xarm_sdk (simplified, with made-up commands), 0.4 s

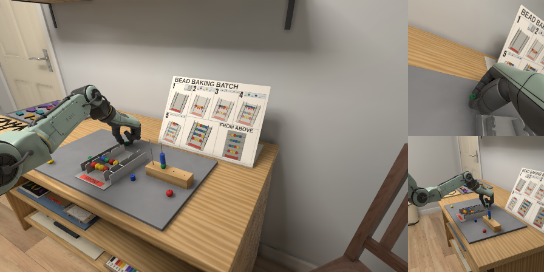R 733 104 791, 9 15 -98, 87 -49 0, 3, tips 20 40 149, 21 72 150, 8 53 89, -13 48 79. Base. Camera 90 -430 1208, 85 27 -45, 30 -95 1
arm.set_servo_cartesian([733.1, 103.8, 791.3, 179.8, -10.1, 60.6])
arm.set_gripper_position(23)
arm.move_thumb(19.7, 40.0, 149.0)
arm.move_index(21.2, 71.7, 150.1)
arm.move_middle(8.2, 52.9, 88.7)
arm.move_ring(-13.1, 48.2, 78.9)
base.move(0.0, 0.0, 0.0)

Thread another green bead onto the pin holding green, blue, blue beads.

arm.set_servo_cartesian([733.0, 102.3, 792.9, 179.7, -10.0, 60.6])
arm.set_gripper_position(4)
arm.move_thumb(19.8, 47.4, 146.9)
arm.move_index(22.1, 66.0, 148.2)
arm.move_middle(8.3, 53.0, 81.6)
arm.move_ring(-13.1, 48.2, 73.8)
base.move(-0.1, 0.0, 0.0)
